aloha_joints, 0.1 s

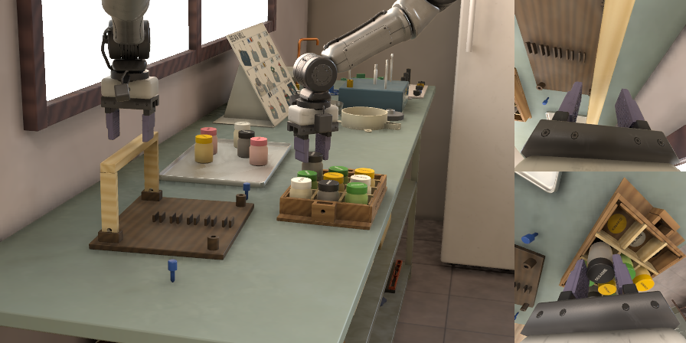R joints -38 7 -44 94 -24 -63 80, -4 -35 96, 0 0 -100, -48 -88 0, 39. L joints -13 54 -45 114 26 -65 -18, 198 310 179, 0 0 -100, 93 36 0, 55. Torso joints 673. Base. Camera -806 1523 539, 50 -83 -27, -85 -52 2
[-0.225, 0.936, -0.781, 1.991, 0.452, -1.142, -0.309, 0.58, -0.655, 0.122, -0.764, 1.644, -0.411, -1.107, 1.395, 0.42, 0.673, 0.000, 0.000, 0.000]

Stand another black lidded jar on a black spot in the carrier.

[-0.225, 0.937, -0.780, 1.992, 0.452, -1.143, -0.309, 0.58, -0.632, 0.113, -0.763, 1.583, -0.406, -1.070, 1.408, 0.31, 0.673, 0.000, 0.000, 0.000]
